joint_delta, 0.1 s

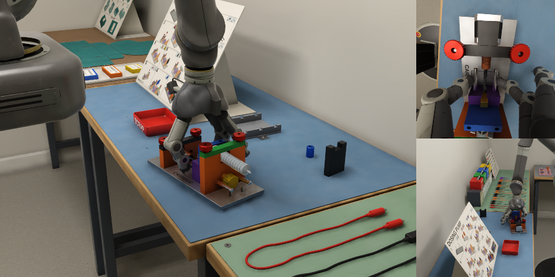R joints -18 43 -3 128 24 12 -21, 438 117 42, -1 5 -100, 99 14 0, 45, tips 0 -36 175, 30 104 172, 0 32 177, -30 104 172. Torso joints 859. Camera -17 -755 494, 45 81 -38, 87 -49 -2

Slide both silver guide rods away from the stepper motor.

R452503456500493500520485t500508498i500496503m500488497r500496503
